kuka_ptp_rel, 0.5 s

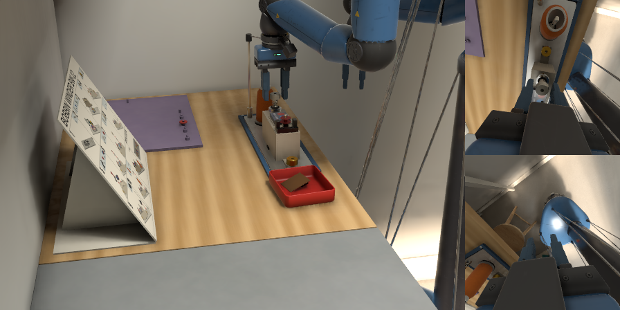R joints -10 -28 121 0 -93 80, 258 -186 912, 0 0 -100, -94 -34 0, 33. L joints -25 -7 111 0 -104 -25, 362 82 948, 0 0 -100, -77 -64 0, 37. Torso joints 831. Base. Camera -351 1471 1480, 47 -78 -41, -86 -51 -3

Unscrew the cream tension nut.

R: PTP_REL {A1 -0.08, A2 -0.02, A3 0.03, A4 -0.01, A5 0.00, A6 0.07}
L: PTP_REL {A1 0.04, A2 0.00, A3 0.07, A4 0.01, A5 -0.11, A6 -0.04}
L: GRIP(0.0)
